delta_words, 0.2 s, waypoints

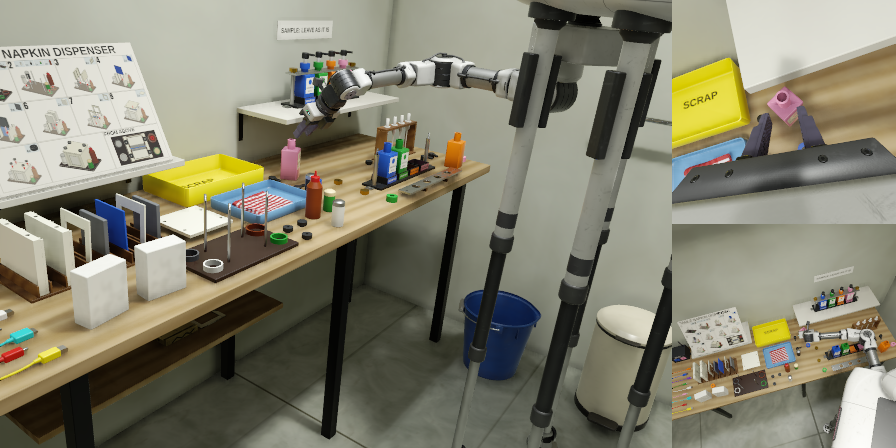R -66 425 1761, -50 74 45, 67 1 74, 36. Base. Camera 581, 3 38 93, 100 -8 0

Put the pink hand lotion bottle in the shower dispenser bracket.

R left 4 down 4 away 4 tipaway 0 B500500500
